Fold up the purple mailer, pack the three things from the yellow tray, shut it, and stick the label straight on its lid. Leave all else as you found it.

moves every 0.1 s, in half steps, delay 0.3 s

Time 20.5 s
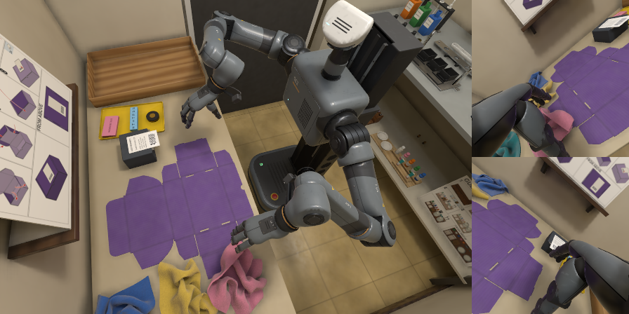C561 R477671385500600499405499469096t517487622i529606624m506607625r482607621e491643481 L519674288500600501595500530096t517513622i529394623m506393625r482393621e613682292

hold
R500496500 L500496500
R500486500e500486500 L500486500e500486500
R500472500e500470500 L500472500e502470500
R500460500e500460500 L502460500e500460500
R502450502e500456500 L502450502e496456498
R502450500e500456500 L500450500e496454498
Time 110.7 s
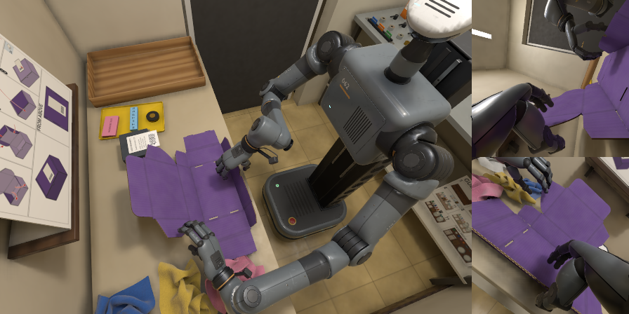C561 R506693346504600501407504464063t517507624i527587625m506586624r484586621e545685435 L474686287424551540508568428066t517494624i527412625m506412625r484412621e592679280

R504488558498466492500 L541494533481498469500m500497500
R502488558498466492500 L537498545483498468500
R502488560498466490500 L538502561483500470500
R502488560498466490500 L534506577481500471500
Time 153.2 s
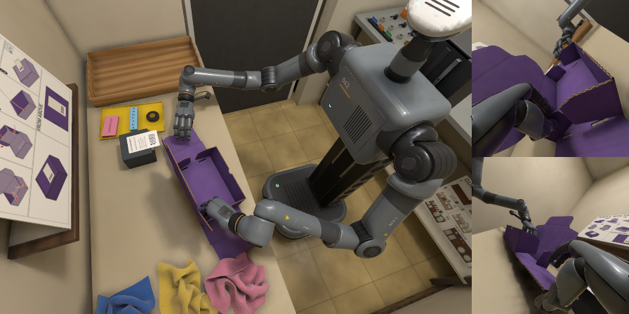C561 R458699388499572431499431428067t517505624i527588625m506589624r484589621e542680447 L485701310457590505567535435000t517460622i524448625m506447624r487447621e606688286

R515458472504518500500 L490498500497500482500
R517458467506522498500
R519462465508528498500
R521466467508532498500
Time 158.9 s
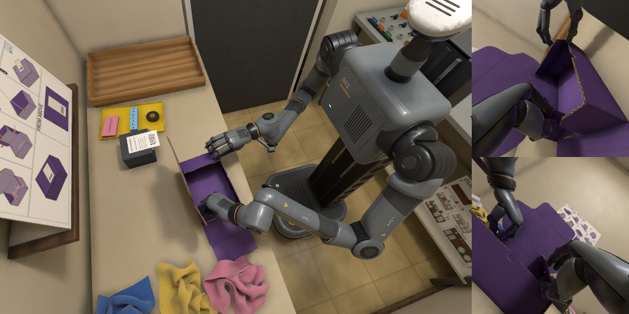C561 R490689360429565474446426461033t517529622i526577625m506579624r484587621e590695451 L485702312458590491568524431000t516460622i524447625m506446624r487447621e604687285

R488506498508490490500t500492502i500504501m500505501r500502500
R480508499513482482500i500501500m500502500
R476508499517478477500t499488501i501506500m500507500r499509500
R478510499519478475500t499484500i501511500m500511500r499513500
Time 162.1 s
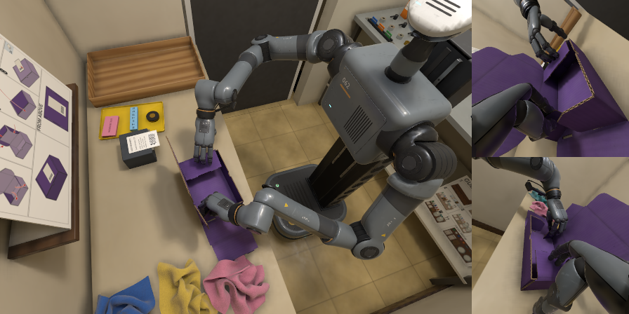C561 R482691364497600493494493400082t517497623i528596625m506594624r483597622e532656465 L485702312458590491568524431000t515460622i524447625m506446624r487447621e604687285

R488510490492486498500t500504500r500496500
R488510490494486498500t500511501i500494501m500496500r501494500
R488512490494486498500t501521500i499488501m500492500
R488512490492486498500t501523499i499486500m500491500r501494500
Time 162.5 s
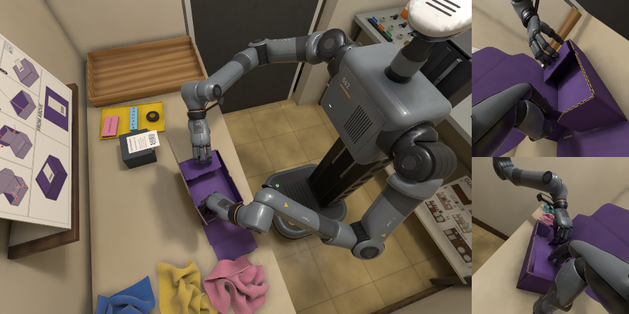C561 R479692363502599486515486402077t517499623i528594625m506591625r483595621e529657460 L485702312458590491568524431000t515460622i524447625m506446624r487447621e604687285

R490510490494488498500t502526496i499484499m500489499
R492510492498490498500t501517496i499486498m500491499r500495500
R492512492500490498500t499485501i500504500m500500501
R494510490500490500500i500504500m500500502r501494500
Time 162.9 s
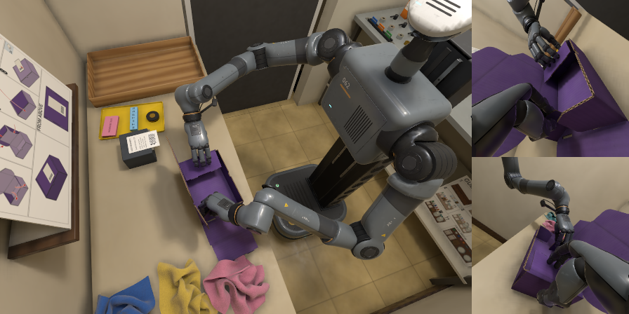C561 R477693361505598480526479406049t517518624i527582625m506585624r484588621e527658455 L485702312458590491568524431000t515460622i524447625m506446624r487446621e604687285

R496512490500492500500t498483501i501506500m500501501
R494512492502492500500t499498500i500498500m500498500r500498499
R492512494506492502500t500507500m500499500r500495499
R490512496512494504500t501511499i500496500m500499500r501494500
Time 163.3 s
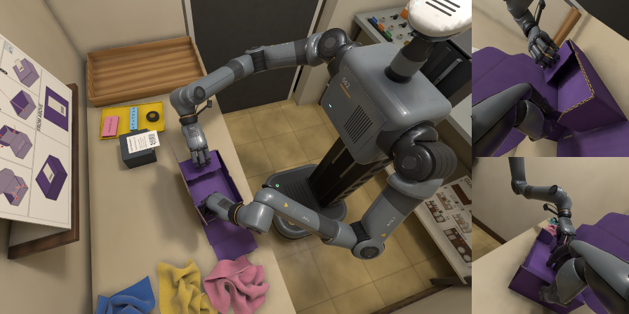C561 R477694359508597478535477409049t517514624i527580625m506580625r484581621e525659450 L485702312458590491568524431000t515460622i524447625m506446624r487447621e604687285

R490514498516496506500
R490514498518498507500
R490512498516498508500
R490512500514496506500r500499500 L500520504502500496500
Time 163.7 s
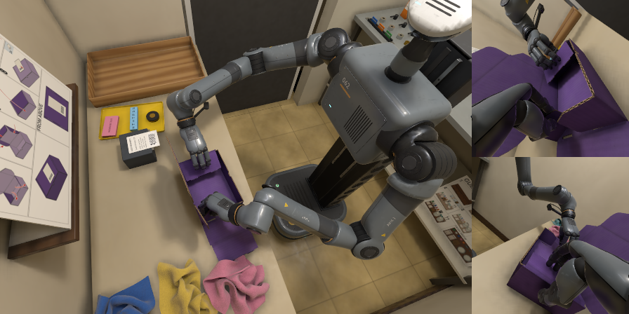C561 R476695358507598482540481410044t517518623i526578625m506579624r485576621e523657447 L485702312458590491568524431000t515460622i524447625m506446624r487446621e604687285

R490520502512498504500t500503500i500496500m500497500 L496514502504500492500
R492526504508500504500 L494508500508500488500
R492526506m500497500r500499500 L492502498508500486500
R492524508r500499500 L490496498508500486500
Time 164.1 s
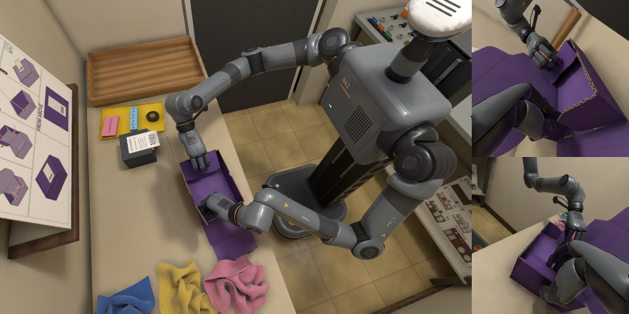C561 R474697358503600493543493410039t517522623i526577625m506579624r485575621e521655444 L485702312459591491568524431000t515460622i524447625m506446624r487446621e604687285

R488524510 L492498498
R486522508
R490516506 L500502498
hold
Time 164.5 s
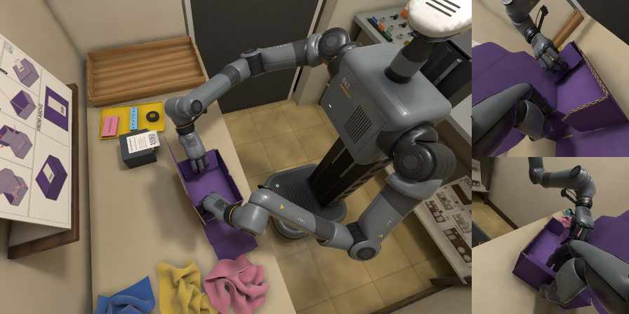C561 R473701359501600496544496410035t518525623i526576625m506577624r485574621e521656443 L484701312468595496570521432000t516460622i524447625m506446624r487446621e599685284

hold
hold
hold
hold
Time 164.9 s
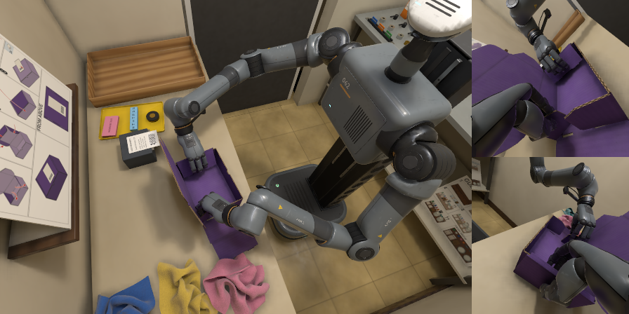C561 R472702359501600496544496410035t518525623i526576625m506577624r485575621e521656443 L484701312468595496570521432000t516459622i524447625m506446624r487445622e599685284

hold
hold
R496510504502502498500
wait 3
R496510504 Lt504473487i498521490m500509496
hold
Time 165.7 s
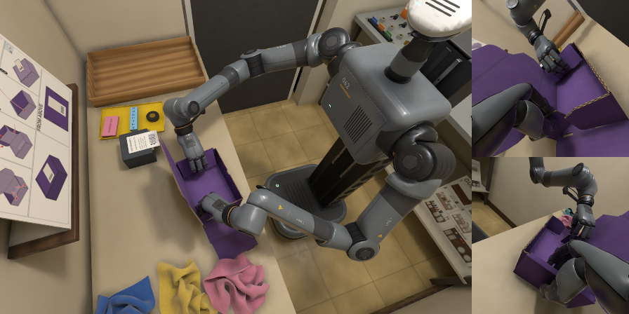C561 R472702359502600495543495410035t518525623i526576625m506577624r485575621e521656442 L484701312468595496570521432000t516459622i524447625m506446624r487445622e599685284

hold
hold
hold
hold
hold
hold
hold
hold
hold
hold
hold
hold
hold
hold
hold
hold
hold
hold
hold
Lt505474488i498520491r501508496
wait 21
R496508506494502496500
R494506506484502492500
R494506508480502489500
R496504506480500489500t500502500i500495499m500497500
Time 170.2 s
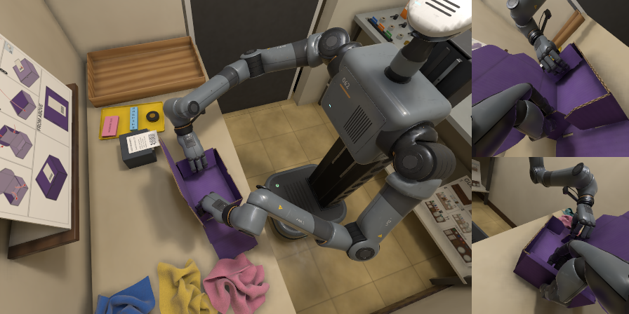C561 R472702359502600495543495410035t518525623i526576625m506577624r485575621e521656442 L484701312468595496570521432000t515460622i524447625m506446624r487445621e599685284

R498502504488500494500 L498504496500500500500
Rt500502500m500497500
R498500502t500503499i500495499m500497499
Rt500505499m500496499r500498499
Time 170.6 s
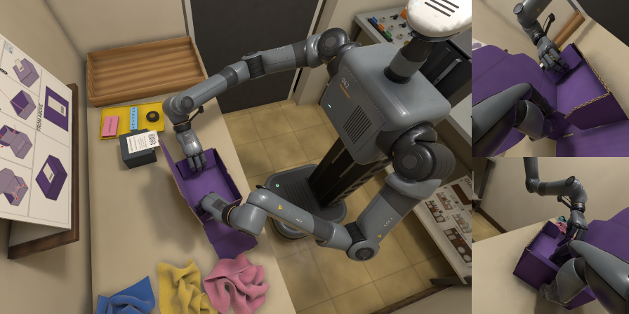C561 R471703360509598481543479412034t518525623i526575625m506576625r485575621e523659443 L484701312469595496570521432000t516460622i524447625m506446624r487445621e599685284

Rt500506499i500494499 Lm500510495r501507497
R496500502494502498500t501506499
R496500504490502494500t501507498i499494499m500496499
R498500504488500494500t501508498i499493499m500496499 L500504498
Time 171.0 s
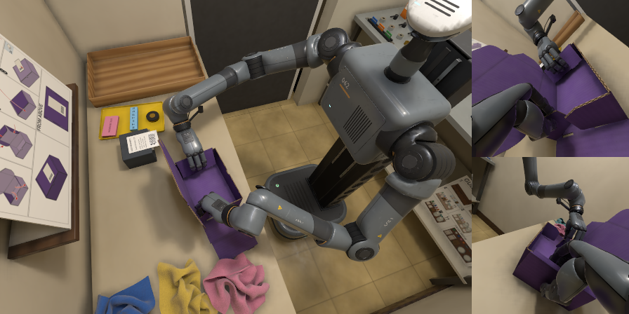C561 R472703360510597479542477412031t517527622i526573624m506575624r485574621e523659443 L484701312469595497570521432000t516460622i524447625m506446624r487445621e599685284

R498498502488500494500t501509498m500495499r500498500
Rt502509498i499492499
Rt502511498i499492499m500495499
R500500500t502512497i499491498m500495499r500498500
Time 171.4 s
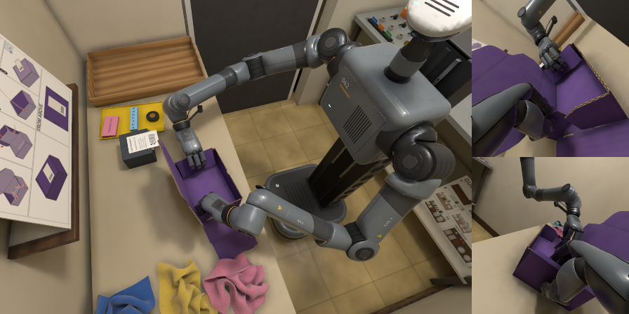C561 R471702360512596473541471414028t517528622i526572624m506574624r485574621e524660443 L484701312469595497570521432000t516460622i524447625m506446624r487445621e599685284

Rt502514497i499490498m500494499r500497500
Rt502515496i499489498
Rt502516496m500494499r500497499
Rt503517495i499488497m500493498r500496499
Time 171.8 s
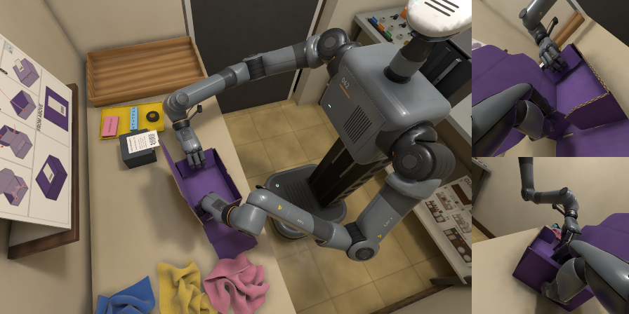C561 R471702360514595471541468415026t517529622i526571624m506572624r485573621e524661443 L484701312469595497570521432000t516460622i524447625m506446624r487445621e599685284

Rt503519494i499487497m500492498
L502510498498500504500
Rt503521493i499486497 L506516500494500510500
Rt503522492i499486496m500492497 L508522502492498512500
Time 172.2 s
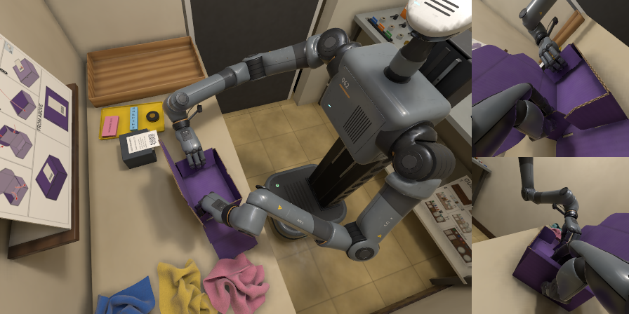C561 R471702360514595471541468415025t517530623i526570625m506571625r485572621e524661443 L484701312469595496570521432000t516460622i524447625m506446624r487445621e599685284

Rt503520494i499487497m500493498 L506524500492498512500
Rt501508498i500495499m500497499r500499500 L504524500496500506500
Rt500499500i500501500m500501500r500501500
Rt500499500i500501500m500501500 Lt506473487i498521490m500508496r500506498
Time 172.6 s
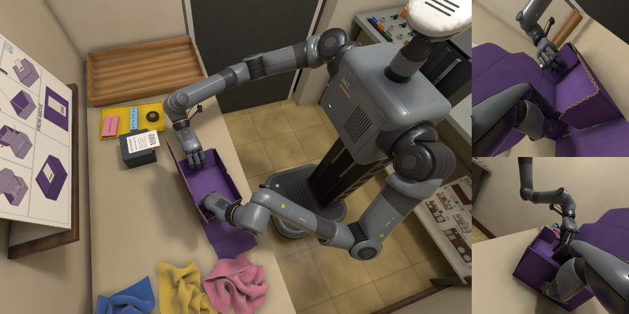C561 R471702360514595471541468415024t517530623i526569625m506571625r485571621e524661443 L485702312462592493569523431000t515460622i524447625m506446624r487445621e602686285

Rt500499500i500501500m500502500r500502500
Rt500499500i500502500m500502500r500502500
Rt500498500m500502500r500503500
Rr500502500
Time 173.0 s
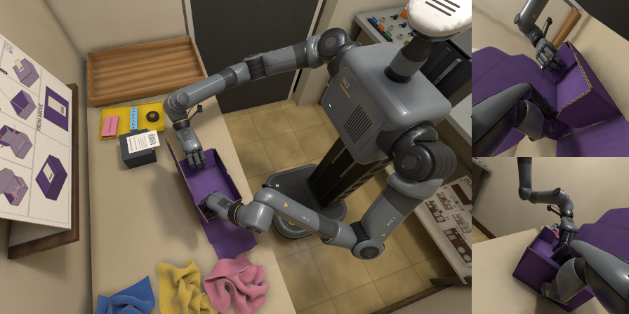C561 R471702360514595471541468415028t517527623i526572625m506573625r485572621e524661443 L485702312458591491568524431000t515459622i524447625m506446624r487445622e604687285

hold
R500500500506504502500t500495500i500503499m500503499r500502500e500494514
R504496502514510508500t500496500i500501499m500501499r500499500
R508492504516514510500t500492500i501505499m500506499r500503500
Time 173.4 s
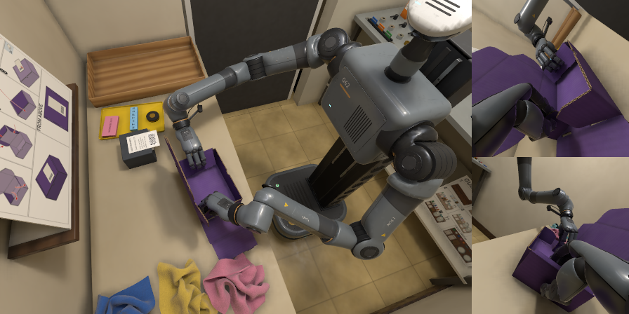C561 R471702360514595470541467415032t517526623i526574625m506575625r485575621e524661443 L485702312458590491568524431000t515459622i524447625m506446624r487445622e604687285

R508492502516514510500t500495500i500502500m500502500r500501500
R506494502518512509500t500492500i500505500m500505500r499506500
R506494502516514510500t500496500i500501500m500500501r500503500
R508496502514516506500t500493500i500504500m500503500r499507500
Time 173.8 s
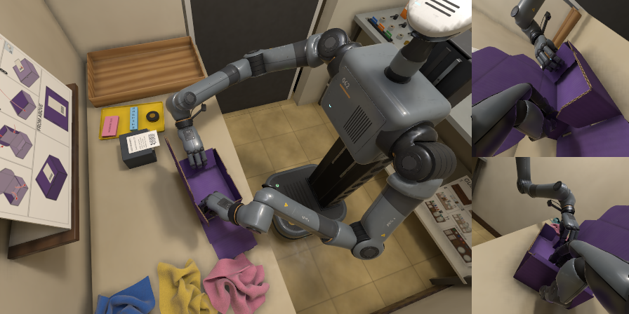C561 R473701361508597478536476410040t517521623i526577624m506578624r485577621e525660448 L485702312458590491568524431000t515459622i524447625m506446624r487445622e604687285

R510498502510516502500t500497500i500501500m500500501r500503500
R510500502508516502500t500494501i500505501m500505500r500505500
R510500504508518502500t500499501i500501501m500501500r500499500
R510500504508518500500t500494500i501506500m500506499r500503500
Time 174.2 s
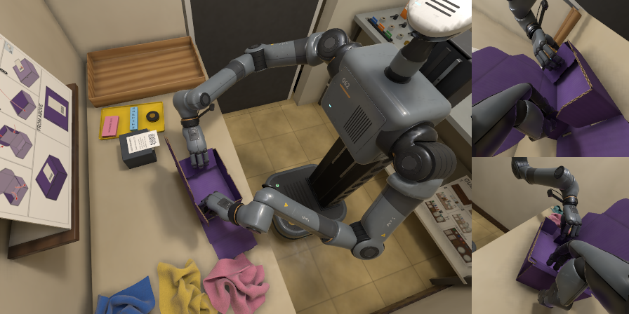C561 R475699362499600490525491404053t516512623i527581624m506583625r484585621e526657454 L485702312458590491568524431000t515459622i524447625m506446624r487445622e604687285

R508500502506518500500t501498500i500502500m500503500r500500499
R508500502506518502500t500494500i501506500m500505500r500504500
R510500502508518502500t500498500i500502500m500501500r500501500
R514500502508522500500t500496500i500504500m500503500r500504500
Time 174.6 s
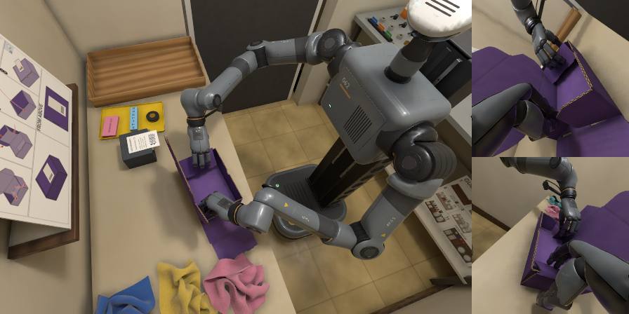C561 R477699363497600496514496401060t516509624i527584625m506586625r484588621e528657458 L485702312458590491568524431000t515459622i524447625m506446624r487445622e604687285

R520502499506526498500
R522502499506528498500t500496500i500503500m500503500r500503500
R522500499506528500500t500499500i500500499m500500499r500500501
R518500495506528500500m500499500r500498501
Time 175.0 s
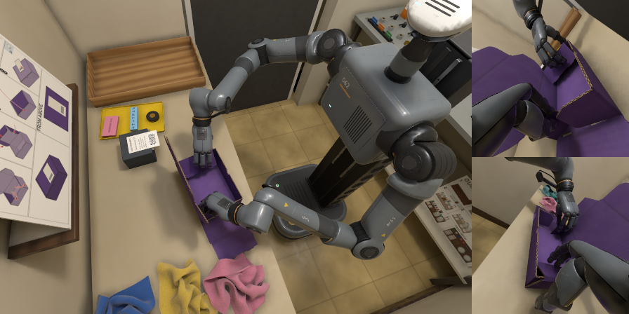C561 R480698364496600501498501400069t517504624i527589625m506590625r483593621e529657461 L485702312458590491568524431000t515459622i524447625m506446624r487445622e604687285

R512500490504526498500r500499500
R510502488504524498500t500502500i500498500m500499500r500501500
R508504488504524498500t501507501i500495501m500497500r500499500
R499502482504528498500t501509501i500494501m500497500
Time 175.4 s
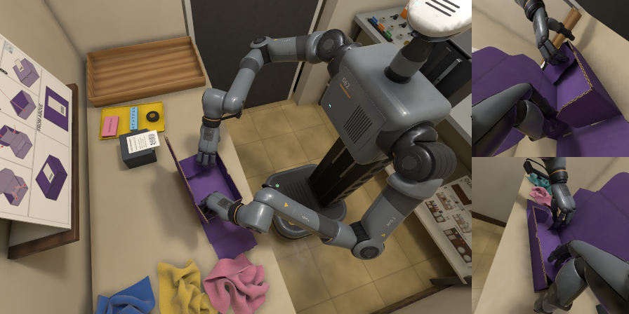C561 R485698364497600506477505403073t516502624i528591624m506592624r483596621e532658463 L485702312458590491568524431000t515459622i524447625m506446624r487445622e604687285

R487502476502528500500t500509500i500495500m500497500r500498500
R483504480502518500500t500507500i500496500m500497500r500498500
R484504488t500507499i500495500m500496500r500498500
R484502492502500498500t500509499i500494500m500495500r500498500
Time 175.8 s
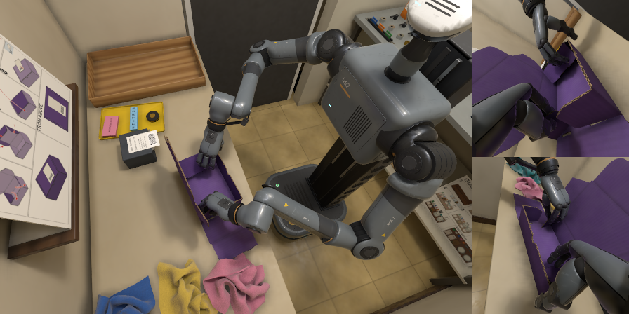C561 R487698361500600508458508410064t517507625i527586625m506589624r483596621e531660461 L485702312458590491568524431000t515459622i524447625m506446624r487445622e604687285

R486502492502498498500t500506499m500495500r500498500
R488502494i500496499m500495499
Rm500496500
R496504500508502496500t500502500i500499500m500498500r500497500
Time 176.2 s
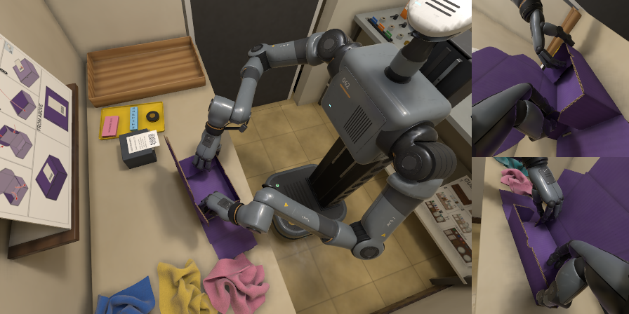C561 R485698358502600509451509413052t517514624i527580625m506585624r483594621e530661457 L485702312458590491568524431000t515459622i524447625m506446624r487445622e604687285

R498508500520504489500t500501500i500502501r501492501
R498510502522504487500t499499500i500503500r501488501
R496508502516504490500i500503500r501488500e481484479
R496508504514506492500t499499500r501490499
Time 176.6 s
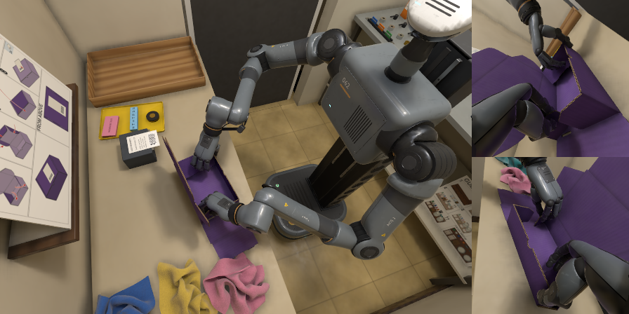C561 R484698358503599512451512414046t517515624i526576624m506579624r483594621e528661455 L485702312458590491568524431000t515459622i524447625m506446624r487445622e604687285

R496506504512506492500t499499500r501492499
R498506502508504494500r501493499
Rr501494500
hold
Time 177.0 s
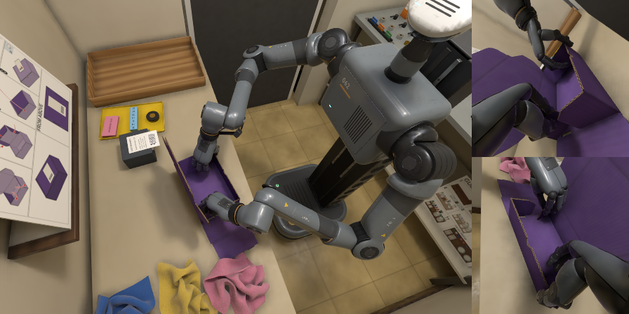C561 R484699358511596525450527418049t517514624i527580625m506579624r484583621e524658449 L485702312458590491568524431000t515459622i524447625m506446624r487445622e604687285

R496502502
Rt500501500
R498502506500496500500t500497500i500504500m500505500r500501500
R500502514496484502500r500502500
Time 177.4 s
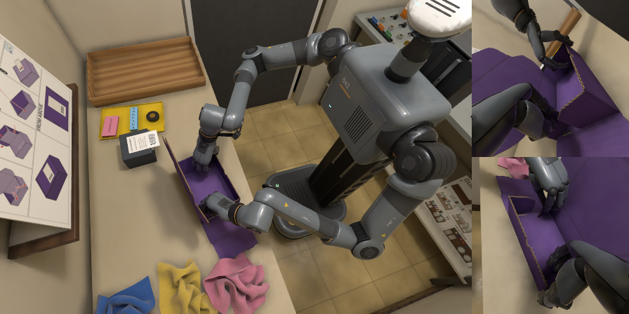C561 R484699359513595528449531419050t517513624i527580625m506579624r485579621e523657448 L485702312458590491568524431000t515459622i524447625m506446624r487445622e604687285

R501502520492474504500t500495500i500504500m500505500r500503500
R497504520492470502500i500503500r500503500
R493504518494468502500t500496500i500503500m500503500r500504500
R488504516494466502500r500504500
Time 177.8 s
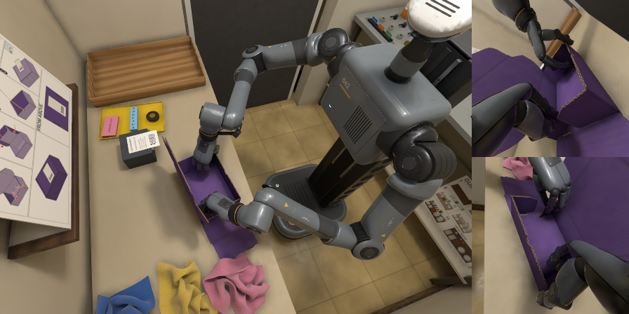C561 R484699360511596527454529416055t517511624i527583625m506583624r484581621e524657450 L485702312458591491568524431000t515459622i524447625m506446624r487445622e604687285

R486504514494466500500t500501500i500499500m500499500r500501500
R480504509492466500500
R476504503492464500500t500504500i500496500m500496500r500499500
R474504503494464500500t501507500i500496500m500498500
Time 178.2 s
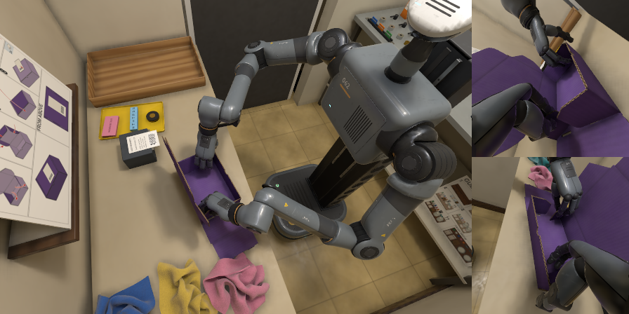C561 R484700364502597524476524406063t516507624i527586625m506587624r484587621e526656455 L485702312458590491568524431000t515459622i524447625m506446624r487445622e604687285

R476504501492468500500t501507500i500496500r500499500
R480506497490474498500t500506500i500496500m500498500
R484506494490478496500t500505500i500496500m500497500
R486506494490480496500t500504499i500496500m500496500
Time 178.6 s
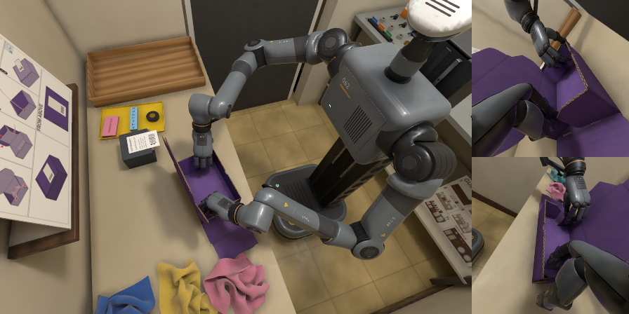C561 R479700365496598519502519402056t517511624i527583625m506583624r484587621e525655454 L485702312458590491568524431000t515459622i524447625m506446624r487445622e604687285

R486506494490482496500t500504499i500496500m500496500r500499500
R486504494490482496500t500504500i500497500m500496500r500499500
R486506494490480498500t500503500i500497500m500496500
R484506494490480498500t500503500i500497500m500496500r500499500
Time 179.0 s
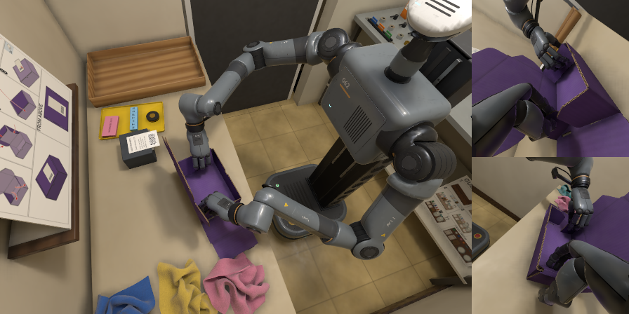C561 R476701364495599510521511403045t517518624i526578625m506581624r484586621e524655452 L485702312458590491568524431000t515459622i524447625m506446624r487445622e604687285

R482506495492482496500t500503500i500496500m500496500
R478508493494484494500t500503500m500496500r500499500
R472508493496486492500t500503499i500496499m500496499
R472510491496488492500t500503499i500496499r500499500
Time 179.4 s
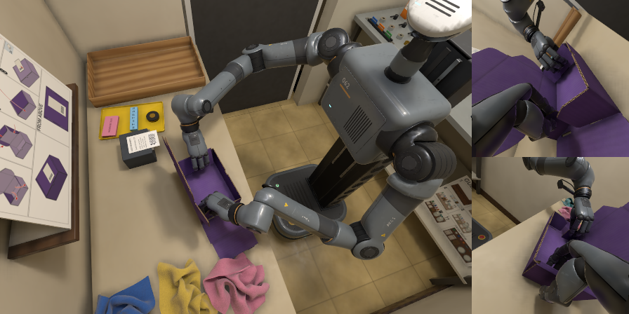C561 R473702362495600502536503407037t517522623i526574625m506577624r484585621e523655448 L485702312458590491568524431000t515459622i524447625m506446624r487445622e604687285

R478508493498490494500t500503499i500496499m500497499r500499500
R488504496t500503500i500496500m500497500r500499500
Rt500503499i500495499r500499500
Rt500504499i500494499m500497500r500498500
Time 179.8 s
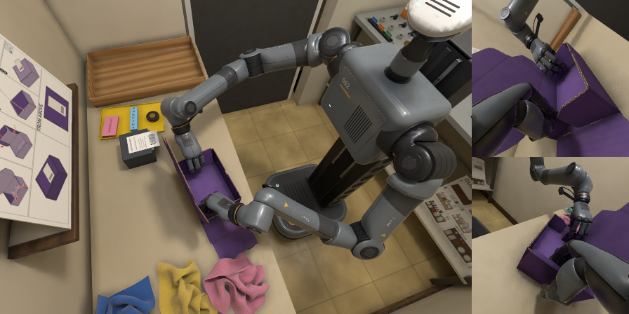C561 R469703360501600497546497411030t517526622i526572624m506573624r484585621e520654440 L485702312458590491568524431000t515459622i524447625m506446624r487445622e604687285

Rt500505499i499494499m500497500
Rt500505499i499494499r500498500
Rt500505499i499493499m500497499r500498500
Rt500505499i499493499m500496499r500498500
